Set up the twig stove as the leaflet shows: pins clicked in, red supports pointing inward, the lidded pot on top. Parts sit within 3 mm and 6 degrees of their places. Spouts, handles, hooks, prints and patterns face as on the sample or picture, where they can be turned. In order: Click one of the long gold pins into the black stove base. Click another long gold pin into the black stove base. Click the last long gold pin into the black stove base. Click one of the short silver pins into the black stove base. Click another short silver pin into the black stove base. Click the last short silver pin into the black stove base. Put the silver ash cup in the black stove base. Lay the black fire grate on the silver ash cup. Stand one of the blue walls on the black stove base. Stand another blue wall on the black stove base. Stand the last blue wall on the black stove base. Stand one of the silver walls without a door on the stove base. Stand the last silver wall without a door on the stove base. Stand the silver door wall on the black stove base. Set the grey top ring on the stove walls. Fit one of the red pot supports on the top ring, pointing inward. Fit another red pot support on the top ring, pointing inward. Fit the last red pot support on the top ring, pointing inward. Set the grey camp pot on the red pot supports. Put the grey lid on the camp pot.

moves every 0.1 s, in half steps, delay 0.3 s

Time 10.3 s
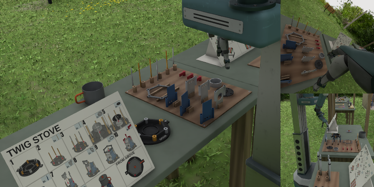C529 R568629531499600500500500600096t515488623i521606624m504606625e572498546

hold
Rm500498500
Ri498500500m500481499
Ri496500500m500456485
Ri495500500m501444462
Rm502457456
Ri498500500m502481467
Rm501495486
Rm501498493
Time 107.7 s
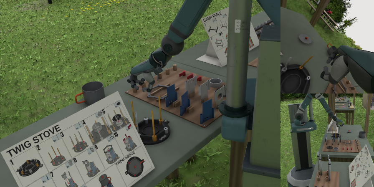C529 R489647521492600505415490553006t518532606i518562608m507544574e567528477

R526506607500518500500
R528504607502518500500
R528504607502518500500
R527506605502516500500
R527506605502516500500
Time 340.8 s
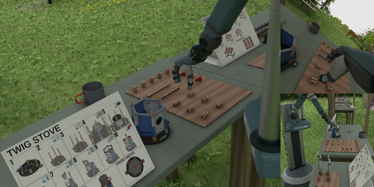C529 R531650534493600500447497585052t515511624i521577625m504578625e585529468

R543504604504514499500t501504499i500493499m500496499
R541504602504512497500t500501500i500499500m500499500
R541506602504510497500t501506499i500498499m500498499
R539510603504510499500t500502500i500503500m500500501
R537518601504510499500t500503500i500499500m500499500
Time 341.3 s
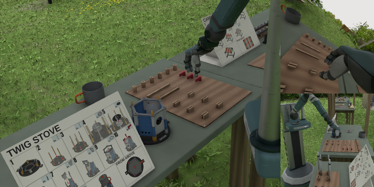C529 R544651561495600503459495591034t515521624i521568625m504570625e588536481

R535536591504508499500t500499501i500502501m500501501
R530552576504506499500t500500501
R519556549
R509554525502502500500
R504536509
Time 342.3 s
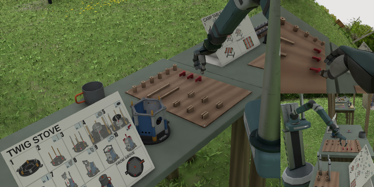C529 R556667595498600506470493595030t515525625i521569626m504570626e590560502

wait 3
R500506500t500504499i500497499m500498499
R500514500t500509498i500495499m500497499
R500524500t500504499i500498499m500499499
R498532500t500505499i500498500m500499500
R498534500t500506498i500496499m500498499
R500532500t501508498i500495499m500497499
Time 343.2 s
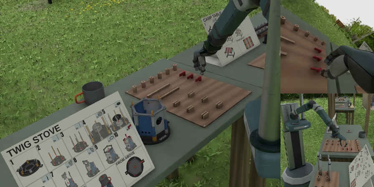C529 R556669595498600507470493595025t515528624i521567625m504568625e590561502

R500520500t500496501i500501501m500498501
R500512500t500497501i500502501m500501501
Rt500501500i500499500m500501500
Rt500497501i500501500m500499500
Rm500499500
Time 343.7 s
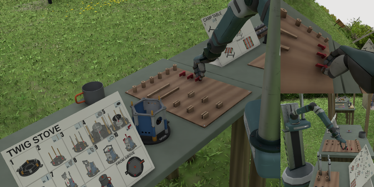C529 R556677595498600507469493595014t516534623i521562624m504565624e589566504

hold
Rt500503500i500497500m500496500
hold
Rt500505500i500496500m500496500
Rt499503500i500496500m500496500
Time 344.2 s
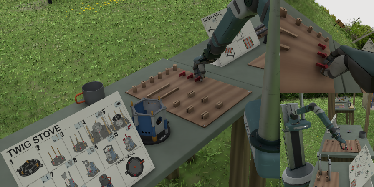C529 R556678596498600507469493595021t515529624i521565625m504565625e589567505

Rt499503500i500496500m500496500
Rt500501500i500496500m500496500
Rt500499500i500496500m500495500
Ri500496500m500495500
Ri500496500m500495500
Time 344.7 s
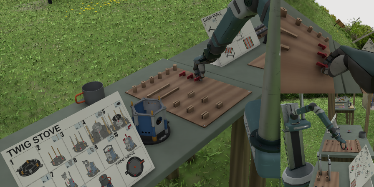C529 R556678596498600507469493595010t515534624i521559625m504559625e589567505

Ri500495500m500501500
Rt500505499i500498499m500499499
Rt501513496i500494497m500497498
Rt501515495i499493496m500495497
Rm500495498
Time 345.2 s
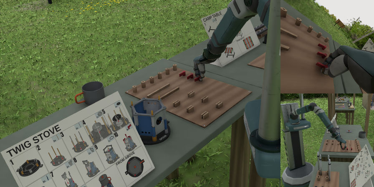C529 R556678596498600507469493595007t515532624i521554626m504554626e589567505

Rt501512496i499492497m501494498
R500492500m501495498
R500484500
R500468500
R500450498
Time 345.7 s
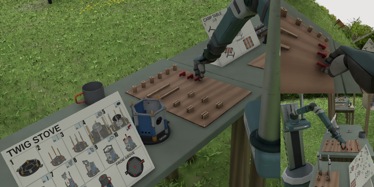C529 R556678596498600507469493595004t515536624i521554625m504554625e589567505

R493432485500498500500
R484424468500496500500
R472430448500492500500t501513496
R463446430500490500500
R454464415500488500500t501515495i499490496m500494497
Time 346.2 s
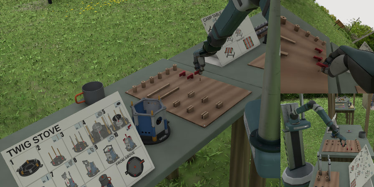C529 R555667594497600507469493595004t515535624i521554625m504554625e590559501

R451476409498486498500t502517494i499489495m500493496
R449484408498484498500i499488495
R447488408498484500500
R447488408498484500500m501494497
R448488406500484500500
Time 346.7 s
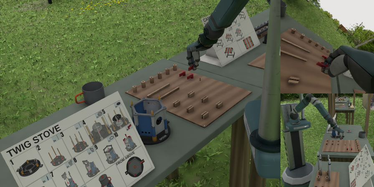C529 R545654575497600507460492591003t515536624i521554625m504554625e588543488

R448488406500482500500
R446488406498482500500
R446488406498482500500
R447486408498480500500
R446486406498480500500
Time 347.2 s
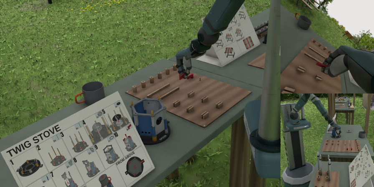C529 R532650550496600507446492584003t515535624i521553625m504554625e584534475

R448488406498480500500
R448488406500478500500
R446488404500478500500
R446488404498478500500
R446486406498478500500
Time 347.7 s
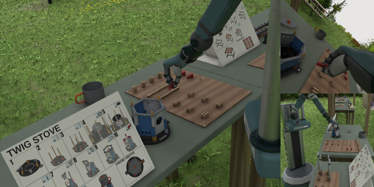C529 R518647525495600505431493572003t515535624i521553625m504554625e582528463

R449488408498478500500
R452488413500480500500
R460492428500484500500
R471494444498488500500
R481496465498492500500
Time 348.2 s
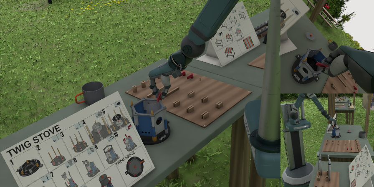C529 R503643498494600504417493555003t515535624i521553625m504554625e579525451

R489496482t501512496i499493497m500496498
R494498491
hold
hold
hold
